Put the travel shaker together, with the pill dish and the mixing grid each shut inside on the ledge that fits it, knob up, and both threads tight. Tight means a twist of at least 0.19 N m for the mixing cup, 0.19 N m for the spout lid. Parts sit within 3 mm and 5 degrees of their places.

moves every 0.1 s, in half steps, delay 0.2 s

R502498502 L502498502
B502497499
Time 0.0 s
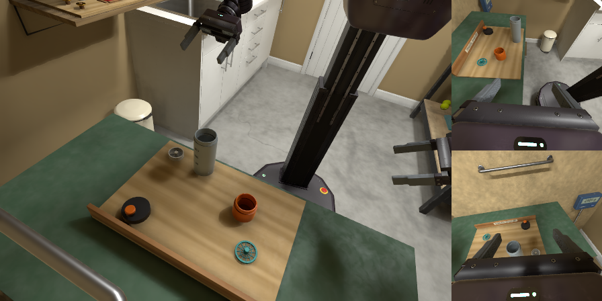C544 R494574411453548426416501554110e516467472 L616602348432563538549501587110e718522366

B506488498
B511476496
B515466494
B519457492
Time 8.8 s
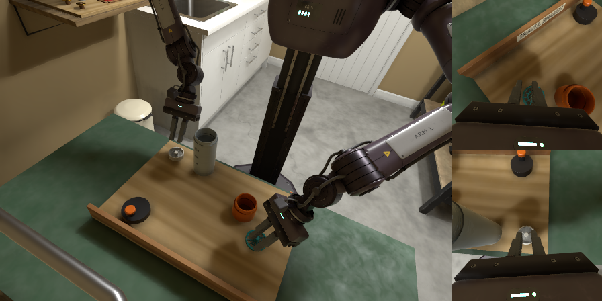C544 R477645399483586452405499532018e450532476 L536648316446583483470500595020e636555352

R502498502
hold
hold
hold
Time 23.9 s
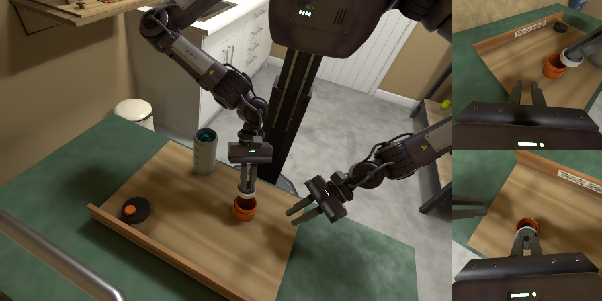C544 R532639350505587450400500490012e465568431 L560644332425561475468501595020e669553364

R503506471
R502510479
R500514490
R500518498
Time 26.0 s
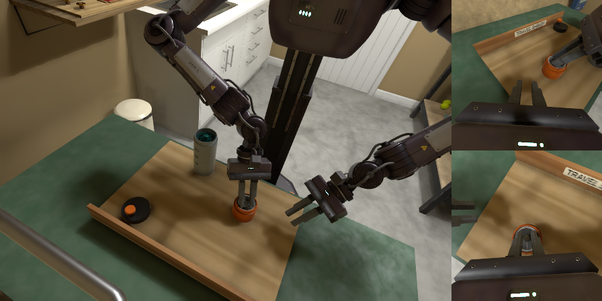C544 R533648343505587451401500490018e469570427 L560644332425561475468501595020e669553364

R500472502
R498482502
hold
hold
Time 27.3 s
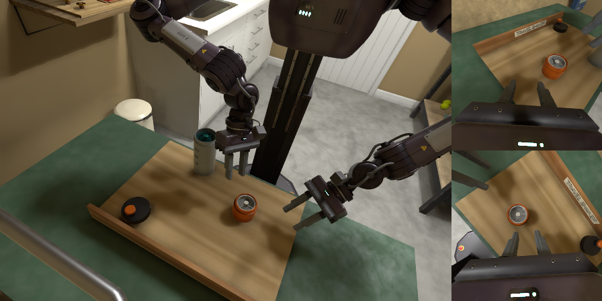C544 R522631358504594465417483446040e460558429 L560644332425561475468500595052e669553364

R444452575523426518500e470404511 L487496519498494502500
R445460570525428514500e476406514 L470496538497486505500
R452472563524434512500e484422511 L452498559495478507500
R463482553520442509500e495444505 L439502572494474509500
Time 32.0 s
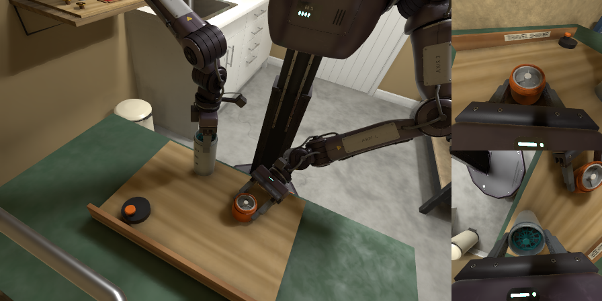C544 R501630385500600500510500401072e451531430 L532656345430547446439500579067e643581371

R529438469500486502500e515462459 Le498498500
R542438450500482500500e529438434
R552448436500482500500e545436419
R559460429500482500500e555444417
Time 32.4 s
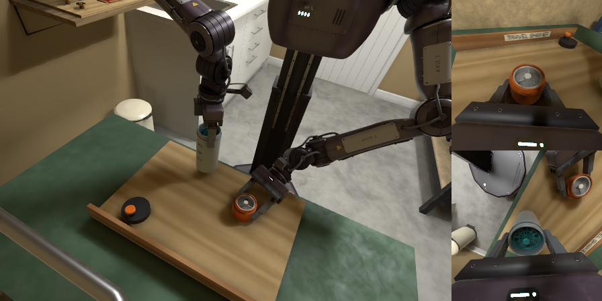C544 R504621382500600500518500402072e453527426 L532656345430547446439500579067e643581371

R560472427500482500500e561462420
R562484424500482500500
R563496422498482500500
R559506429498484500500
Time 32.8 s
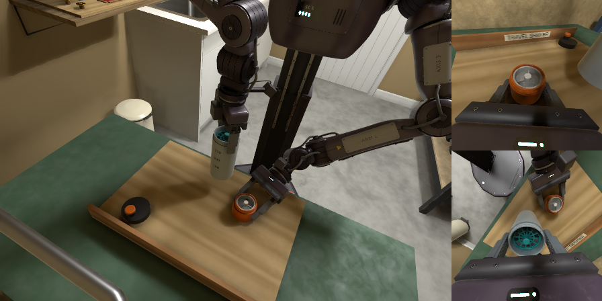C544 R516612366500600500531500405072e464514409 L532656345430547446439500579067e643581371

R552508438498486500500
R540508452498488498500
R527506467500492498500
R513504483500496500500
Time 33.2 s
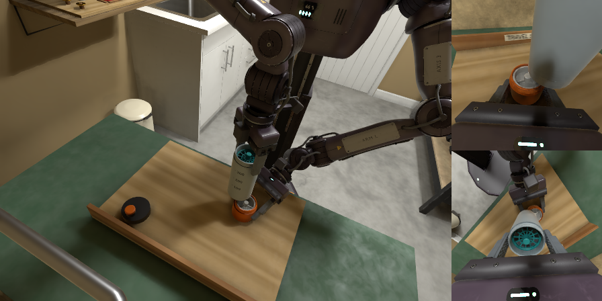C544 R529613350499600500543500410072e478515395 L532656345430547446439500579067e643581372

hold
R500498502
hold
hold
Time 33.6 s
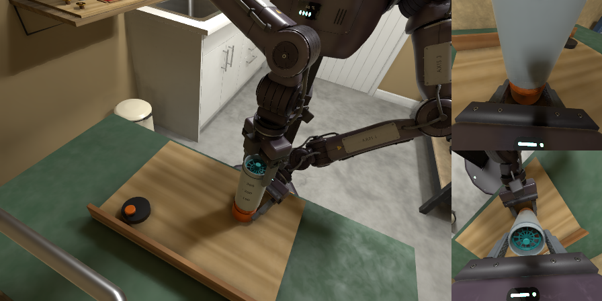C544 R533614345500600500546500411072e483516392 L532656345430547446439500579067e643581372

hold
hold
R498498502
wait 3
R499502504
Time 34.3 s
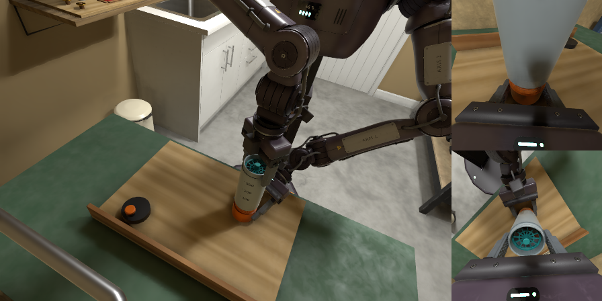C544 R533614345500600500546500411072e483516392 L532656345430547446439500579067e643581372

R499504504
R501506504
R500506502500502500500
R500508502500516500500
R500512502500530500500
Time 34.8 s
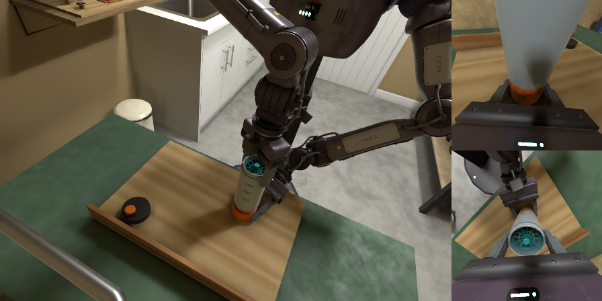C544 R533615345500600500546500411072e483517392 L532656345430547446439500579067e643581372

R500512502500534500500
R500510502500536500500
R500506502500536500500
R498504502500534500500
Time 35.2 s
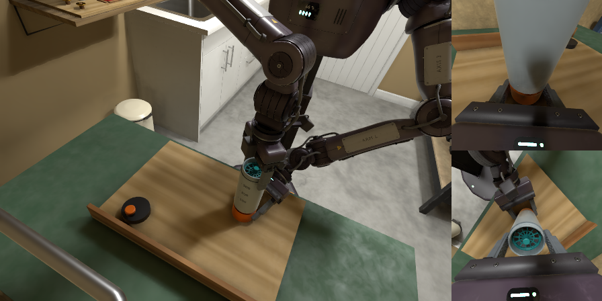C544 R533618345500600500529500404072e483520391 L532656345430547446439500579067e643581372

R498504502500520500500
R500504502500506500500
hold
hold
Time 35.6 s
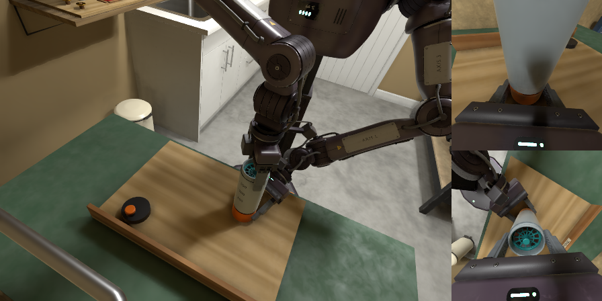C544 R533618345500600500507500400072e482521392 L532656345430547446439500579067e643581371

R498504502500544500500e502498500
R498504502500588500500e502500500 Le496500499
R500504502500602500500e504500497
R500504502500604500500e506506497
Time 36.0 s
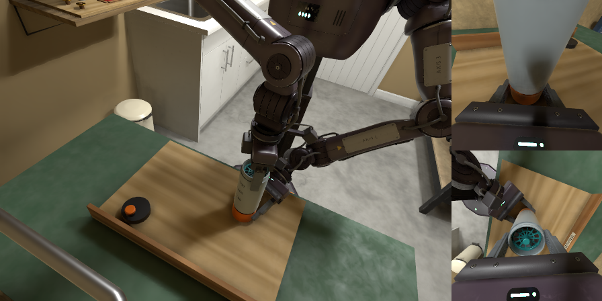C544 R533618345500600500483500401072e483521392 L532656345430547446439500579067e643581371

R501504504500602500500e500504500
R498504502500602500500e500504500
R500504502500604500500e498508500
R500504502500604500500e504504497
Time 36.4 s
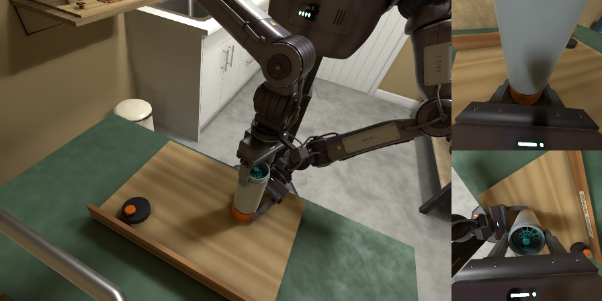C544 R533618345500600500418500442072e483521392 L532656345430547446439500579067e643581371

R500504502500602500500e502504498
R498504502500602500500e504500497
R498504502500604500500e500504500
R500504502500604500500e500500500
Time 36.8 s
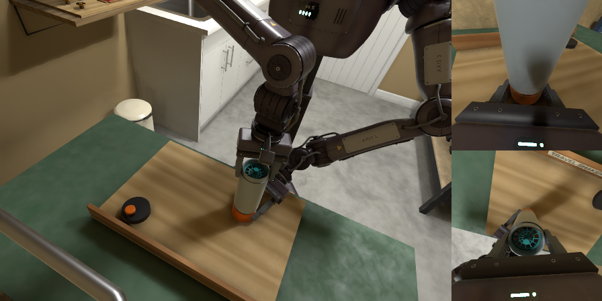C544 R533618345500600500402500518072e483522391 L532656345430547446439500579067e643580371

R500504502500602500500e500502500
R500504502500602500500e502502498 Le494496503
R500504502500604500500
R498504502500604500500e498502500
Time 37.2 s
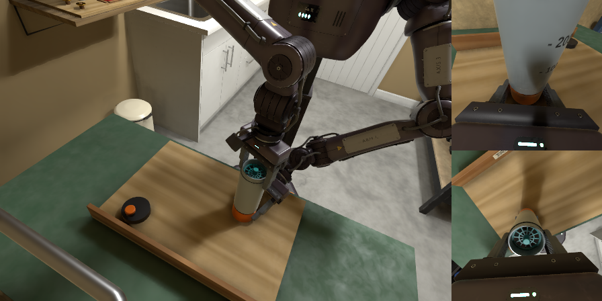C544 R533618345500600500443500582072e483521392 L532656345430547446439500579067e643581371

R498504502500602498500
R500504502500602500500e504498497
R500504502500604500500
R498504502500604500500e504500497 Le496500503
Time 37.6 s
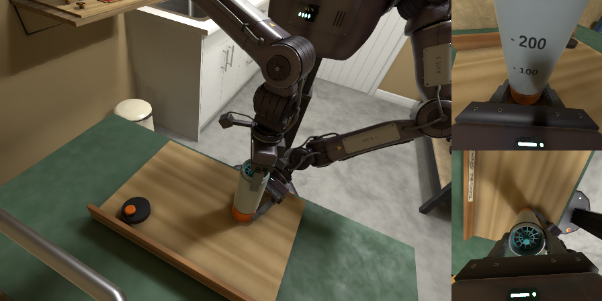C544 R533619345500600500519500598072e482523392 L532656345430547446439500579067e643581371

R499504504500604500500e500504500
R498504502500602500500e502500500
R498504502500602500500e502504498 Le498500498
R501504504500602500500
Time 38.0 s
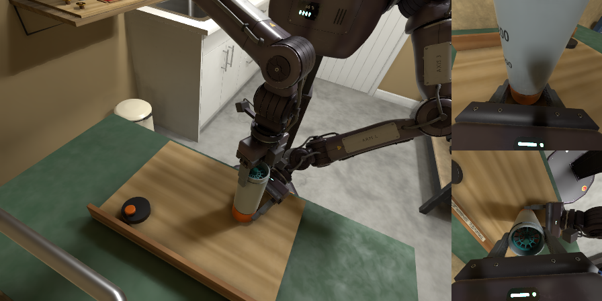C544 R533619345500600500584500555072e483522392 L532656345430547446439500579067e643581371

R499504504500604500500
R498504502500596500500e498524500
R498504502500558500500
R498504502500520500500
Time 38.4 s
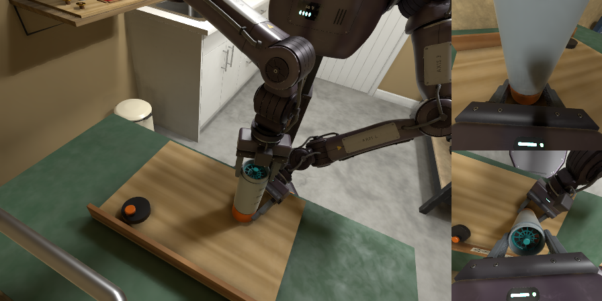C544 R533619345500600500598500480072e482525392 L532656345430547446439500579067e643581371

hold
hold
R500498502500500500500
hold
hold
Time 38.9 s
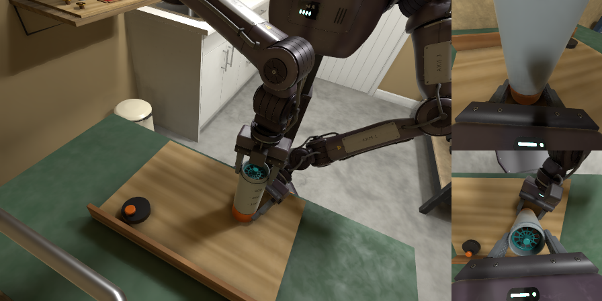C544 R533619345500600500593500463072e481526392 L532656345430547446439500579067e643580371

hold
R500500502500500500514
hold
hold
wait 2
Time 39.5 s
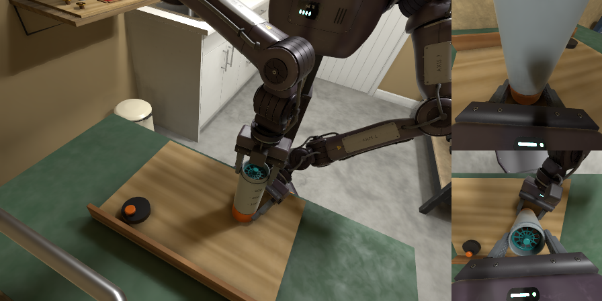C544 R533619345500600500593500463072e482526392 L532656345430547446439500579067e643580371

hold
R500498502500496500500
R501500504500462500500
R499502504500420500500
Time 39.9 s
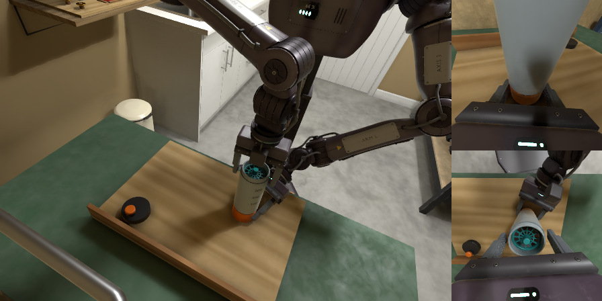C544 R533619345500600500593500463086e482526392 L532656345430547446439500579067e643580371

R498502502498398500500e506476497
R500500502498394500500
R500498502500394500500
R500498502500394500500e513472494
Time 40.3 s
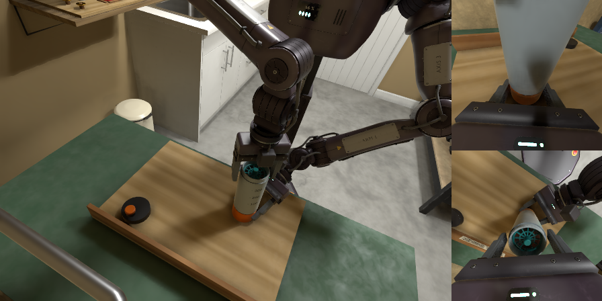C544 R532620345500600500597500523086e482523392 L532656345430547446438500579067e643581371

R500500502500394500500
R500498502500394500500
R501500504500394500500e515474495
R500498500500394500500
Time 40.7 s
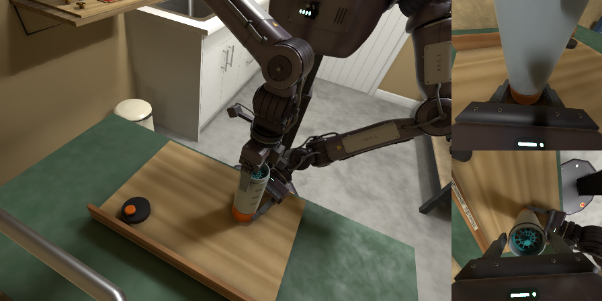C544 R533620345500600500549500587086e484517391 L532656345430547446439500579067e643580371

R500498502500394500500
R500498502500394500500e518470497
R498498502498394500500
R500498502498394500500e512486498
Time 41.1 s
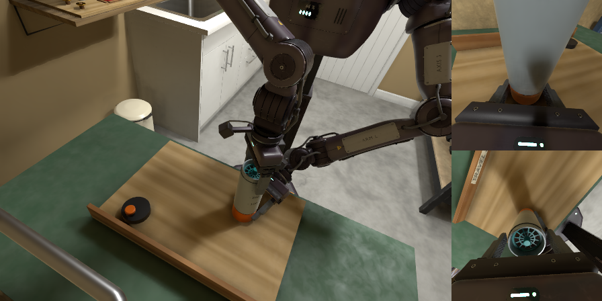C544 R533619345500600500470500595086e487511390 L532656345430547446439500579067e643580371

R500500502500394500500e508498497
R500500502500394500500e506500497
R500498502500394500500e504504497
R501498504500394500500e502506498
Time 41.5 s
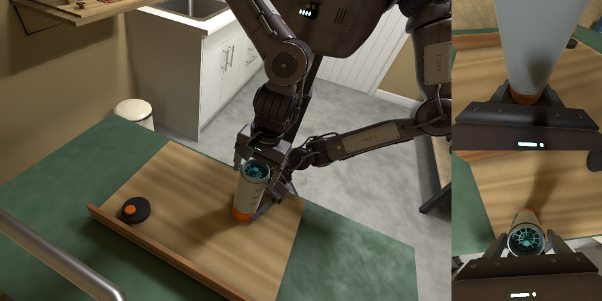C544 R533619345500600500410500544086e490507390 L532656345430547446439500579067e643580371

R500500502500394500500e500500500
R498500502500394500500e502506498
R500498502500394500500
R500498502500394500500e500500500
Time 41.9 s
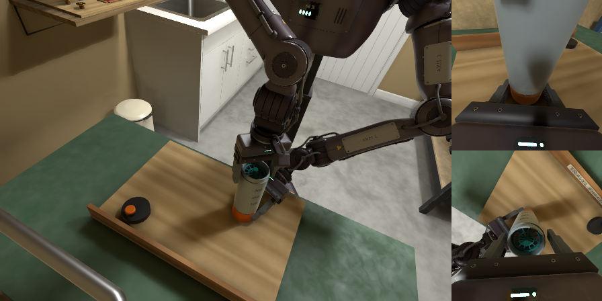C544 R533620345500600500407500464086e490507390 L532656345430547446439500579067e643580371

R500498502500394500500e498510498
R498500502500394500500e504502497
R500500502500394500500e504502497
R500498502500394500500e500500500
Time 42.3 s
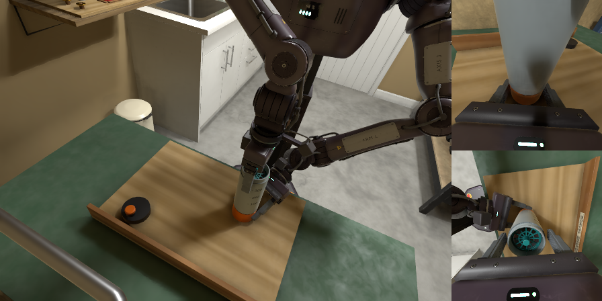C544 R533619345500600500462500407086e490507390 L532656345430547446439500579067e643580371

R500498502500394500500e502498500
R500498502500396500500
R500500502500430500500
R500498502500474500500
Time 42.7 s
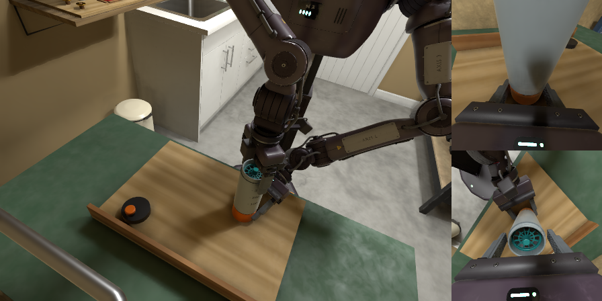C544 R533620345500600500542500409086e490506390 L532656345430547446439500579067e643580371

hold
hold
R500500502500500500460
R500500502500500500460
R500498502500500500460
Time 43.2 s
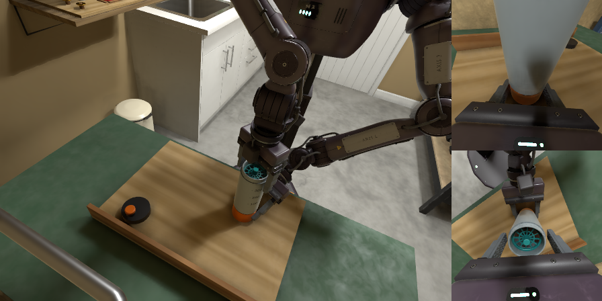C544 R533619345500600500560500420086e492504390 L532656345430547446439500579067e643580371

hold
R500498502500500500460
R499498504500500500490
R499500504500504500490
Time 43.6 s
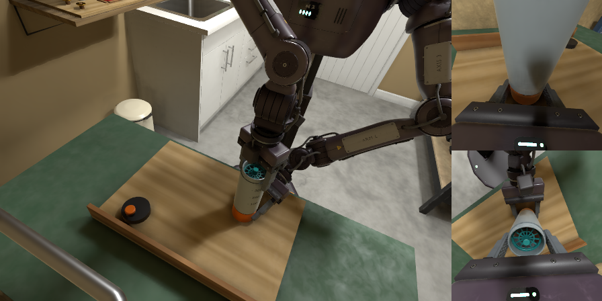C544 R533619345500600500560500420072e492504390 L532656345430547446439500579067e643580371

R500500502500536500490
R500500502500578500500
R500500502500598500500
R498500502500602500500
